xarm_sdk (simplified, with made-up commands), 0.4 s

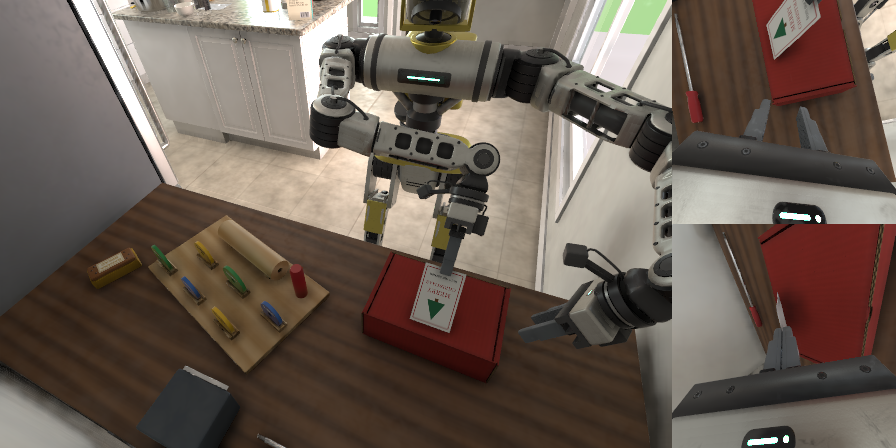R 466 142 969, 70 -5 -71, -71 5 -71, 0. L 549 292 984, -3 -51 -86, -87 44 -24, 38. Base. Camera 914 131 1519, -64 -30 -71, -37 93 -6
right.set_servo_cartesian([465.8, 142.4, 969.5, -135.1, 0.0, -93.8])
right.set_gripper_position(0)
left.set_servo_cartesian([548.6, 291.7, 984.2, -164.7, -27.1, -124.1])
left.set_gripper_position(294)
base.move(0.0, 0.0, 0.0)

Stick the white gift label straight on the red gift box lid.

right.set_servo_cartesian([444.6, 144.1, 937.5, -135.1, 0.1, -93.8])
left.set_servo_cartesian([548.6, 291.6, 984.4, -164.7, -27.2, -124.1])
